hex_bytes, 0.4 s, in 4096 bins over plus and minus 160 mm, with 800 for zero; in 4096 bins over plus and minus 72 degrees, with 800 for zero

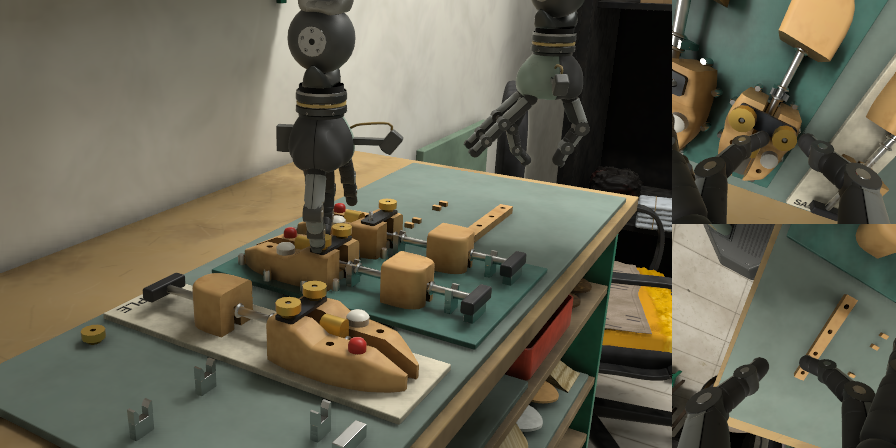R 305 283 1079, 0 100 -1, -100 0 2, 31, tips 0 -25 145, 23 102 130, 0 23 146, -23 103 129. L -16 330 878, 0 100 0, -17 0 -99, 29, tips 0 24 145, 23 -102 129, 0 -23 147, -23 -100 131. Base. Camera 1320, 0 34 94, 100 -1 0

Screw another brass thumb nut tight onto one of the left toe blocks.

800800800800800800C148008008008008008008008008008008008007FF8048117FE803693C52800800800800800800800800800800800800800800800
